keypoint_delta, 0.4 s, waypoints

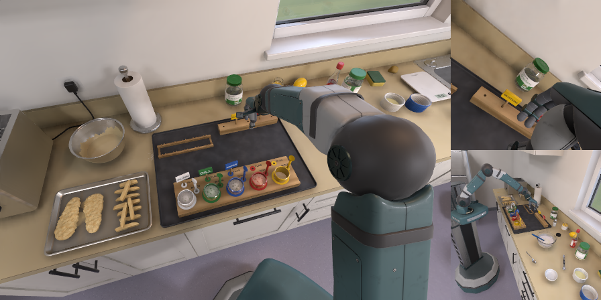R 93 591 551, -3 100 -1, -11 0 99, 32, tips 15 23 124, 24 70 126, 7 70 125. Base. Head 40 55. Camera 738, 0 82 58, 100 0 0

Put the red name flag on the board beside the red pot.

R557515618504500506511499498t500500500i500500500m500500500 B500500500
